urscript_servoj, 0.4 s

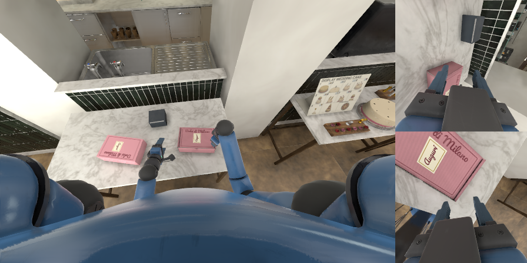R joints -17 -1 118 -3 -107 -29, 439 -117 153, 19 1 -98, 69 -71 13, 58. L joints -1 -35 127 2 -34 88, 411 206 160, 85 -3 -53, 53 -2 85, 60. Torso joints 757. Base. Head 0 60. Camera 96 -1 866, 50 0 -87, 0 -100 0
servoj([-0.2996, -0.0131, 2.0647, -0.0526, -1.8659, -0.5014]) # right
rq_move(98) # right
servoj([-0.0130, -0.6086, 2.2197, 0.0357, -0.5986, 1.5328]) # left
rq_move(93) # left
set_torso([0.757])
set_base([0.000, 0.000, 0.0000])
set_head([0.0011, 1.0518])

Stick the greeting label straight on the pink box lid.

servoj([-0.0952, -0.1432, 2.2192, -0.0389, -1.8160, -0.5798]) # right
rq_move(92) # right
servoj([-0.0111, -0.6068, 2.2177, 0.0374, -0.5994, 1.5307]) # left
set_head([-0.0019, 1.0513])
